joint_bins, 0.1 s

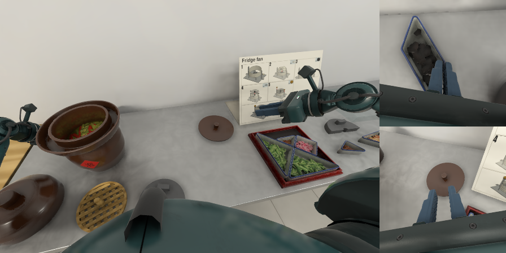R joints 27 107 -44 126 -60 19 -32, 424 -333 195, 64 46 -61, 58 -81 -1, 21. L joints 36 37 -11 65 -125 66 -30, 626 414 33, 58 -22 -79, -35 -94 0, 4. Torso joints 382. Base. Camera 108 -17 510, 68 -15 -72, -22 -98 0

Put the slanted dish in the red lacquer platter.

128 128 128 128 128 128 128 49 128 129 128 130 128 129 129 0 128 128 128 128
